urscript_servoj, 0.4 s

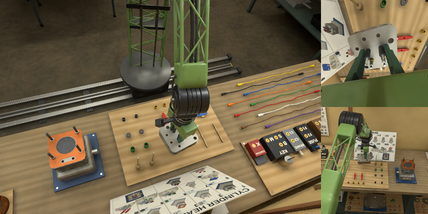R joints -6 58 78 0 44 69, 1020 97 153, 0 0 -100, -89 -46 0, 46. Torso joints 853. Base. Camera 1339 -40 864, -53 9 -85, 4 100 9
servoj([-0.1019, 1.0203, 1.3565, -0.0066, 0.7628, 1.2050])
rq_move(141)
set_torso([0.853])
set_base([0.000, 0.000, 0.0000])

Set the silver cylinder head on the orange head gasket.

servoj([-0.0794, 0.9454, 1.3303, 0.0011, 0.8669, 1.1091])
rq_move(165)
set_base([0.000, 0.000, 0.0001])
